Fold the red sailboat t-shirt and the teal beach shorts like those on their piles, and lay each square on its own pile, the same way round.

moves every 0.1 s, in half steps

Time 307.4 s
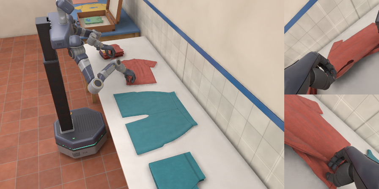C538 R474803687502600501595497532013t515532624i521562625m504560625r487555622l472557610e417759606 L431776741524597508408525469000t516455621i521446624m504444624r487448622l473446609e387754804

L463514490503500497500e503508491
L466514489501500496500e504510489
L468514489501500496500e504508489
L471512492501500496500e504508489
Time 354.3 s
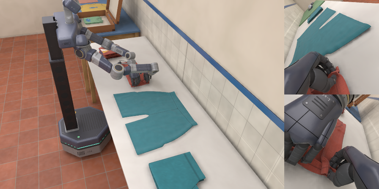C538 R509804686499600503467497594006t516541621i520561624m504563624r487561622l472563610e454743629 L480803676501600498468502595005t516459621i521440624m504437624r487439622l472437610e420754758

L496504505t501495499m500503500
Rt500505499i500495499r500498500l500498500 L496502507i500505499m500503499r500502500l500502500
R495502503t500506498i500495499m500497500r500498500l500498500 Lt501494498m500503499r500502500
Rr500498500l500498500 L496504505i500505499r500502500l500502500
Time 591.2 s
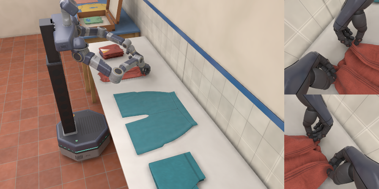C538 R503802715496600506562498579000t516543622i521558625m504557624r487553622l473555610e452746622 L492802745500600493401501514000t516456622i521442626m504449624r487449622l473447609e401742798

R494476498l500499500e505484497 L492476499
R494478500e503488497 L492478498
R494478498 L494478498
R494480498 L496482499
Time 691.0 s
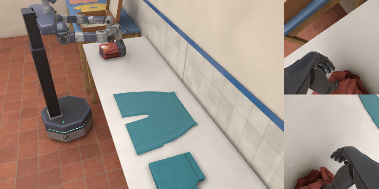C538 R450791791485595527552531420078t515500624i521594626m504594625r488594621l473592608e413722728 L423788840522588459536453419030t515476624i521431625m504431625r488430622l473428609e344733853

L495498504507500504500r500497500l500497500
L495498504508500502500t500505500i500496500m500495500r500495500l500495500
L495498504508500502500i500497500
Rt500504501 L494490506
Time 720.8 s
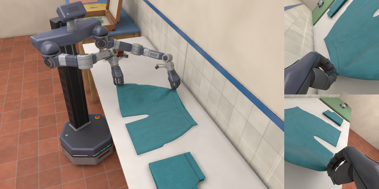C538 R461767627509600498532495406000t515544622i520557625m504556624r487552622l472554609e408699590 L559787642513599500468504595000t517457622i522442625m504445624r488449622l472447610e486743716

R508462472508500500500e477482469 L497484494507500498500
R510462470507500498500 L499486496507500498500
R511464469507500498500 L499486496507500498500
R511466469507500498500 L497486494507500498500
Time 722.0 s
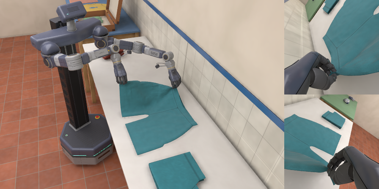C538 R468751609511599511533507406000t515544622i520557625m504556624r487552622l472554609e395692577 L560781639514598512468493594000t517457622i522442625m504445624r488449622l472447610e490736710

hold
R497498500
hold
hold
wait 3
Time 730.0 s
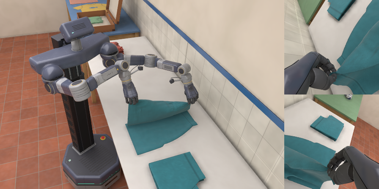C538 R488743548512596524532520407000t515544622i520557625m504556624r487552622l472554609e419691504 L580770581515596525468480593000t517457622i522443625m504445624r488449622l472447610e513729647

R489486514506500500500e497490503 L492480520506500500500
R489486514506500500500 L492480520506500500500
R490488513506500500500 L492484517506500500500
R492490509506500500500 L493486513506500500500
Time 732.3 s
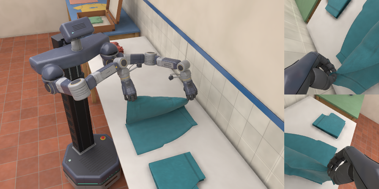C538 R486740551512595529532524408000t515544622i520557625m504556624r487552622l472554609e418690504 L579766586515594530468476591000t517457622i522443625m504445624r488449622l472447610e513727650

R500516489501500501500 L500506494
R501522484503500503500 L500508492503502500500
R501522482503500503500 L501510490
R501524482503500503500 L500510489504500499500e506496483
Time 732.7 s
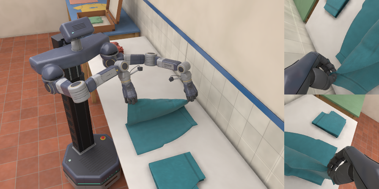C538 R487743549510595531532526409000t515544622i520557625m504556624r487552622l472554609e418693502 L579768585515594531468474591000t517457622i522443625m504445624r488449622l472447610e514727648

R501526482503500503500 L499510490504500499500e503492489
R501526479503498503500 L499510490e506500483
R503526477504498501500 L500514489503500500500e504506479
R504528476503500503500 L501516487504500499500e504504479
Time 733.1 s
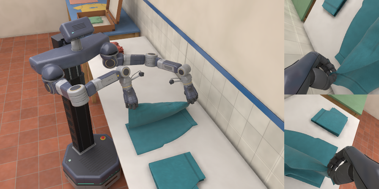C538 R488750544508594533532529410000t515544622i520557625m504556624r487552622l472554609e416697499 L580772582515593534468472591000t517457622i522443625m504445624r488449622l472447610e514727645

R504530476504500504500 L501514487504500499500
R504530473 L501514487504502499500
R504530470504500501500 L501514487504502499500
R505530469506500503500 L501514484504500499500
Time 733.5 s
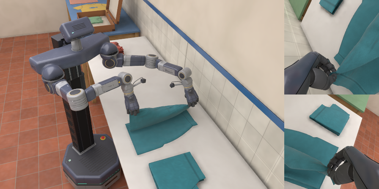C538 R489757538505593536531533411000t515544622i520557625m504556624r487552622l472554609e415701497 L581775579516591537469469590000t517457622i522443625m504445624r488449622l472447610e515727641

R506530469504500504500 L501516484506500497500
R508530469503500503500e496516493 L503516486507502499500
R508530469504500501500e496516493 L503516486507502499500
R508528469506498503500e496520493 L501516484507502499500
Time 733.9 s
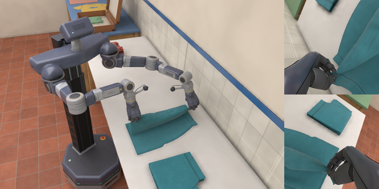C538 R492764531503592539530537412000t515544622i520557625m504556624r487552622l472554609e414706495 L583779576517589541469465589000t517457622i522443625m504445624r488449622l472447610e516728635

R507530467504498504500 L501516484506502497500
R507530467504500504500 L501516484506502497500
R507530470504500501500 L501514484507500499500
R507530470504500501500 L501514484507500499500
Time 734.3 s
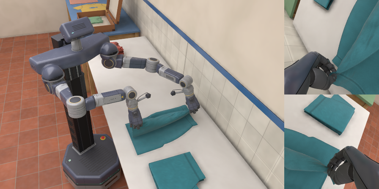C538 R493770525500591543530541414000t515544622i520557625m504556624r487552622l472554609e413711493 L583783573519587545470462587000t517457622i522443625m504445624r488449622l472447610e516728629

R507530470504500504500 L500514486507502496500
R507530473504498504500 L501516487507502496500
R508530477503498503500 L501514487507502499500
R508528477503500503500 L500514489507502499500
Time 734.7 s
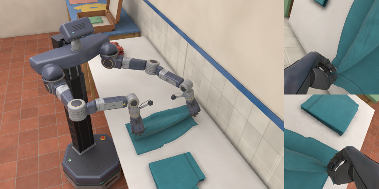C538 R496777519497589546530544415000t515544622i520557625m504556624r487552622l472554609e414716494 L585787570521585549470458585000t517457622i522443625m504445624r488449622l472447610e516729623

R507526476503500503500e509514506 L500514489507502499500
R507524476503498503500e507512507 L500512489507502499500
R507524479503498503500e513514510 L500512489506502497500
R507522482503500503500 L499512490506502497500
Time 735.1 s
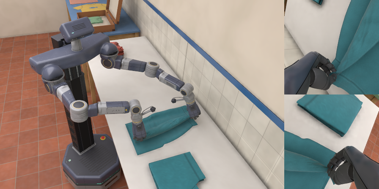C538 R498783514494588548529547417000t515544622i520557625m504556624r487552622l472554609e416719495 L585790568522582553471453583000t517457622i522443625m504445624r488449622l472447610e515730617

R506520483 L499510493504502499500
R504520484503500500500 L499508493504502499500
R503516486501500501500 L499508493504500499500
R500508492501500501500
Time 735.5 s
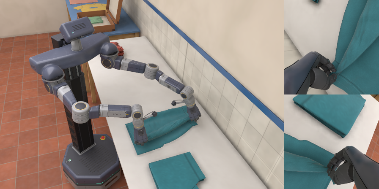C538 R500789510492586550528550418000t515544622i520557625m504556624r487552622l472554609e417722496 L586793566523579556471450582000t517457622i522443625m504445624r488449622l472447610e514730612

hold
hold
hold
hold
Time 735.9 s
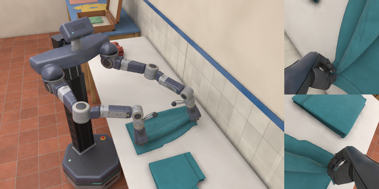C538 R500789509492586550528550418000t515544621i520557625m504556624r487552622l472554609e418722497 L586793566523579557471450582000t517457622i522443625m504445624r488449622l472447610e514730611

hold
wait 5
R499502496501500499500 L496500499501502499500
R501508493504502499500 L497502497
R501512490507504499500 L497504494503502497500
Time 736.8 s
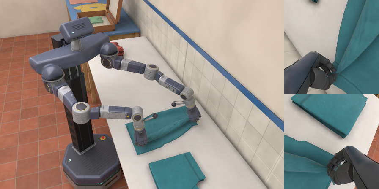C538 R501790508493585552528552419000t515544621i520557625m504556624r487552622l472554609e417723497 L586794565524579557471450582000t517457622i522443625m504445624r488449622l472447610e513730611

R500512489508504497500 L497504494503502497500
R500514486508504497500 L496504496504502499500
R500516486508504497500 L496504496503502497500
R501514487510504496500 L497506494504502496500
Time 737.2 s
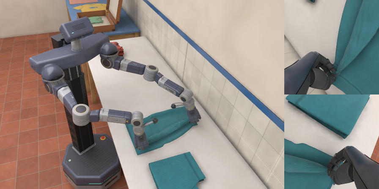C538 R501794506496582558527556422000t515544621i520557625m504556624r487552622l472554609e417726497 L587795564527577559472448581000t517457622i522443625m504446624r488449622l472447610e513731608

R500516486510504496500 L497506494504502496500
R500516486508504497500 L496506493503504497500
R503514486508504497500 L497506494503504497500
R503514489508504497500 L497506494503502497500
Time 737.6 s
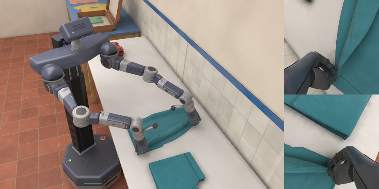C538 R502797503499578563526561425000t515544621i520557625m504556624r487552622l472554609e417730497 L587797562529575560472447580000t517457622i522443625m504446624r488449622l472447610e511731605

R500514489507504496500 L496504496503502497500
R499512490506502497500 L497504497503502497500
R499508493504502499500 L497502497503502497500
R499504499
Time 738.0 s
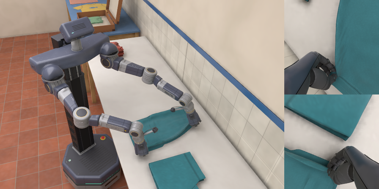C538 R503800501502575567525564427000t515544621i520557625m504556624r487552622l472554609e417732498 L588798561532573561472445579000t517457622i522443625m504446624r488449622l472447610e510732602

L494498503
R497498500
hold
hold
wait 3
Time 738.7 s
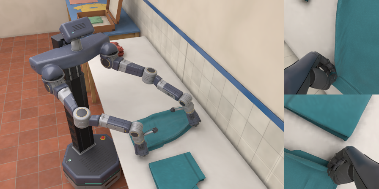C538 R503800501502575566525564427000t515544621i520557625m504556624r487552622l472554609e417733498 L587799561532573561472445579000t517457622i522443625m504446624r488449622l472447610e510732602

L494496503
hold
L494498503
hold
hold
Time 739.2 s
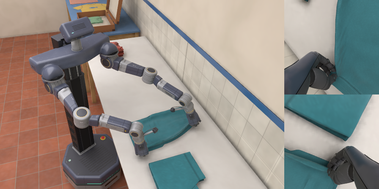C538 R503800501502575566525564427000t515544621i520557625m504556624r487552622l472554609e417733498 L587799561532573561472445579000t517457622i522443625m504446624r488449622l472447610e510732602

hold
R497498497496500499500t502510496i500490497m500496499 L494496497496500499500i498512496
R500498494490500496500t501508497i500491497m500497499 L496494493492500497500t500491497i498509497m500501500r500498500l500498500
R500498494486500494500t501504499i500494499m500499500r500502500l500502500 L497496494489498497500t499501501i499503499m500498501r500494500l500495500
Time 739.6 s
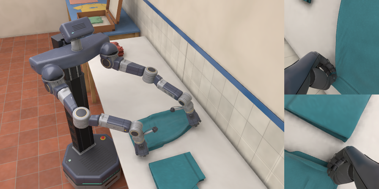C538 R504800500504578563526560424000t516544622i521557625m504555624r487553622l472554609e416732497 L587798560532575558472449581000t516457622i521443626m504445624r488448622l472445610e511732604

R497498494484498496500t500495501i500501499m500503500r500506500l500506500 L497496497489498497500t499509502i500497500m500494501r500492499l500491500
R499496496484498496500t500488502i500506500m500507501r500508500l500508500e499486496 L497496497489500497500t499512502i500495500m500493501r500492500
R497496497484500496500i500505500m500505501r500507500l500507500 L497496497489500497500i500496500m500496500l500495500
R499496496487500496500t499488502i500508501m500508501r500509500l500508500 L497496497489500497500t500507500i500495500m500495500r500494500l500494500
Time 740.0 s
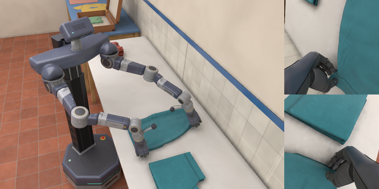C538 R504800499505584554529551419012t516534624i521561625m504561625r487560622l472562609e415730495 L588798559533578553470456585014t515468624i521439625m504439625r488439622l472437610e513733610

R499498496487500496500t499494501i500504500m500504500r500505500 L497496497489500497500t500503500i500497500m500497500l500496500
R499498496484500496500t500493500i500507500m500507500r500507500l500508500 L499496499489498497500t500504500i500495500m500495500r500495500l500495500
R499496499484500496500t500498500i500503500m500502500r500503500l500504500 L497496497489500497500r500496500l500496500
R500496497486500497500t500494500i500506500m500506500r500507500l501507500 L497496497489500497500t500505500i500495500m500495500r500495500l500495500
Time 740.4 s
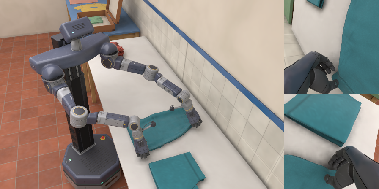C538 R505800497508590544530540413027t515526624i521568625m504568626r487568622l472570609e414728494 L588798558535582545469465588024t515473624i521433625m504433625r488433621l472431610e513735615

R499496496486498497500t500497500i500503500m500503500r500503500l501503500 L497494497489500497500i500497500r500497500e506498511
R499494496486498494500t500493500i500506500m500507500r500506500l500506500 L500494497490500496500t500505500i500496500m500495500r500496500l500496500
R499492496486500494500 L500492497492498497500i500497500
R499486499 L496488499494500500500
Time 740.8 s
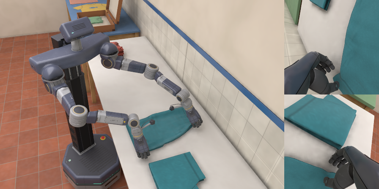C538 R505799496510593534532529410040t515519624i521574625m504575626r487575622l472577609e414726494 L588797557536585539468472590034t515478624i521429625m504428625r488428621l472426610e514735619

R497478500 L497480500497500500500
R497472500500500500500e503482500 L497474500
R497468500 L496472501
R497466500499498501500 L496470501
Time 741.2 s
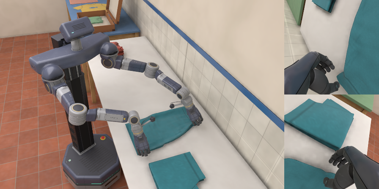C538 R505793496510594534532529410041t515519624i521575625m504575626r487575622l472577609e414722493 L588793557536585539468472591035t515478624i521428625m504428625r488428621l472426610e515733621

R496468501497496500500 L496468501t500501500r500499500l501499500
R496466501494492500500 L494468500496502501500
R493468501492488500500 L492470503489504503500t500501500i500499500m500499500r500499500l500498500
R490470504492488500500 L486470506487504504500
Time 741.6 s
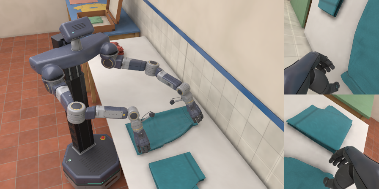C538 R504786496508595530538525411041t515519624i521575625m504575626r487575622l472577609e413719492 L588786557535587533470477593036t515479624i521428625m504427625r488427621l473424610e515731624

R489472506490488501500 L482472507489504503500t500501500i500498500r500499500
R487474504490488501500 L479474507489502503500i500499500
R487480504492488500500e493482496 L476478507490502504500t500501500i500499500m500499500r500499500
R487484504494490500500e493486496 L477482506490502504500
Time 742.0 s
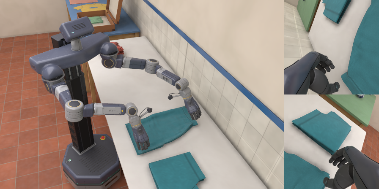C538 R502781497505597523545519413041t515519624i521575625m504575626r487575622l472577609e411715491 L583781558534591525473483595038t515480624i521426625m504426625r488426621l472424610e515732632

R490484504494492500500e496486499 L480484506492502503500
Re501492501 L487490504
R496496501
L496498499
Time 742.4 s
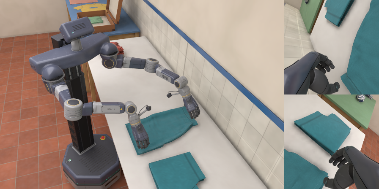C538 R501779497504598522548517414041t515519624i521575625m504575626r487575622l472577609e410712491 L582779559533592523473486595039t515480624i521426625m504426625r488426621l472424610e515732635

hold
R496500499500498500500 L494498500500502500500
R490498499499492499500 L487496499499504501500
R486496500499486496500 L477496497497508503500
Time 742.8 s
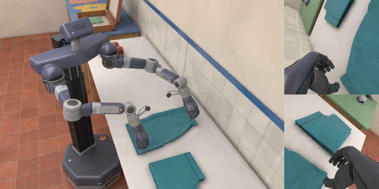C538 R500779497504598521551516416041t515519624i521575625m504575626r487575622l472577609e409712490 L580779558533592521476486596039t515480624i521426625m504426625r488426621l472424610e515733636

R483494500499482496500 L472496497497510506500e499500507
R479496499499480496500 L470494496497510506500
R479496499497478494500 L469494494497512506500
R477496497497478494500 L466494495497514506500
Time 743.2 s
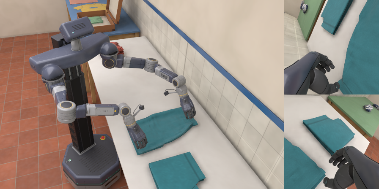C538 R497779496504598520564513425041t515519624i521575625m504575626r487575622l472577609e402712486 L574779557530594516485488598039t515480624i521426625m504426625r488426621l472424610e514733638

R477494497497476494500 L465494496497514506500
R476494499497474494500 L462494496496514507500t500501500l500499500
R475494497499474493500 L459494493496514507500
R473494499497474492500 L459494493496514507500
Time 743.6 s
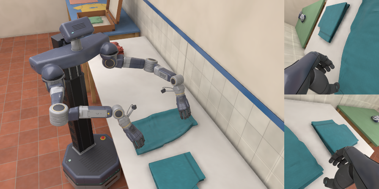C538 R492778496504598519577509436041t515518624i521575625m504575626r487575622l472577609e394714482 L567778556527595511495490599039t515480624i521426625m504426625r488426621l472423610e513735641

R473494499496472493500e462504487 L458494495497516508500
R472496497496470493500e460504489 L458494495497516508500
R472496497497470492500 L456494493496518507500e499504504
R472494497499470493500 L453494493496518507500
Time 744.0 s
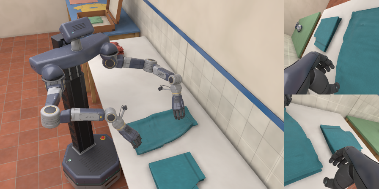C538 R486777495506598517590502457041t515518624i521575625m504575626r487575622l472577609e384715480 L556777554523597505510493599040t515481624i521426625m504426625r488426621l472423610e513737643

R470492499497468494500 L453492493496516510500
R470494499496468493500 L453494493496518510500r500499500
R470496499496468493500 L455494495494518509500
R469496497496468493500 L453494493494518509500
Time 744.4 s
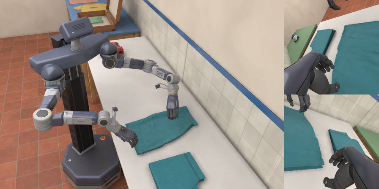C538 R480776495507599516598496481041t515518624i521575625m504575626r487575622l472577609e374719478 L546776552516599498524498597040t515481624i521426625m504426625r488425621l472423610e512739644

R469494497497468492500 L453494493497518508500
R472494497497468492500e466526500 L453494493497518508500
R472494497496468493500 L455494492496518510500e500504494
R472494497496468493500 L455494492496518510500
